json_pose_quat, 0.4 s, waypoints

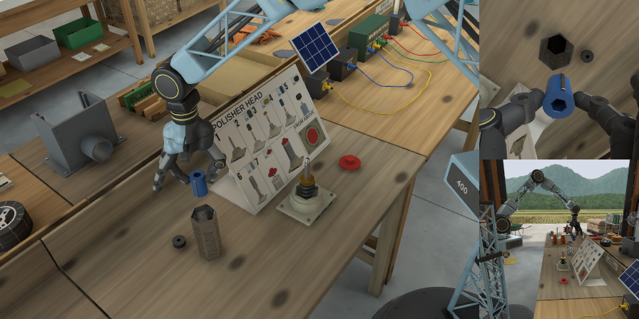R 725 -283 238, 1 0 -100, 98 -22 1, 34, tips 0 -30 175, 30 98 176, 0 27 178, -30 95 176. Base. Camera 698 495 927, -8 -76 -64, -98 18 -9
{"arm": {"position": [0.725, -0.283, 0.238], "rotation": [0.002, 0.780, 0.625, 0.005], "gripper": 0.034, "thumb": [0.000, -0.030, 0.175], "index": [0.030, 0.098, 0.176], "middle": [0.000, 0.027, 0.178], "ring": [-0.030, 0.095, 0.176]}, "base": [0.000, 0.000, 0.000]}

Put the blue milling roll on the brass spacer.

{"arm": {"position": [0.575, -0.328, 0.253], "rotation": [-0.002, 0.844, 0.537, -0.001], "gripper": 0.019, "thumb": [0.000, -0.007, 0.167], "middle": [0.000, -0.008, 0.162]}}
